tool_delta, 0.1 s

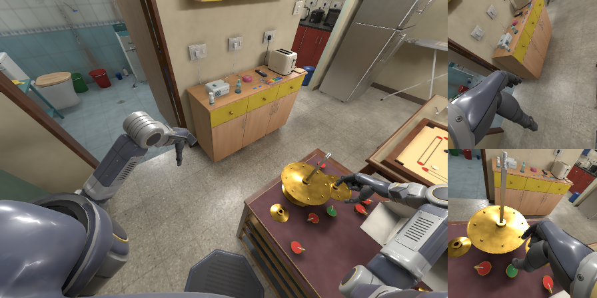R 458 544 247, -35 94 -1, -3 0 100, 34, tips 15 14 125, 15 80 125, 7 44 74, -10 41 66, -22 39 59. L -151 448 373, 0 100 0, -21 0 -98, 96, tips 15 12 123, 21 -106 124, 4 -106 125, -13 -107 122, -28 -104 102. Base. Head 12 49. Camera 1529, 0 76 65, 100 0 0

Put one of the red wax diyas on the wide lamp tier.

R474502502498483507501t500499500i500501500m500500500r500500500l501500500 L500500500 B500500500
